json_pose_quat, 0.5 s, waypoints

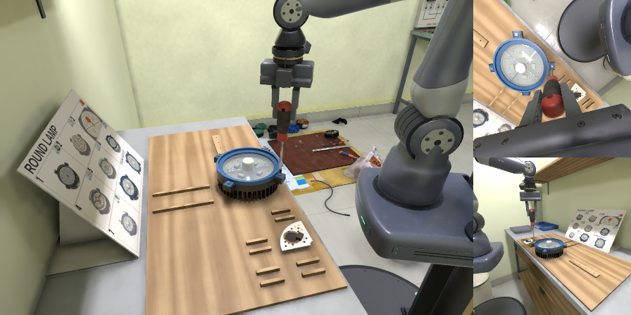R 386 13 249, 0 1 -100, -99 14 0, 31. Camera 384 696 545, 15 -84 -52, -99 -16 -2
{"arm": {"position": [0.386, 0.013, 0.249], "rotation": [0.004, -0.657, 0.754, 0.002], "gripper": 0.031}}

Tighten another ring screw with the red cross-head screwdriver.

{"arm": {"position": [0.384, 0.013, 0.243], "rotation": [0.004, -0.793, 0.609, 0.001], "gripper": 0.022}}
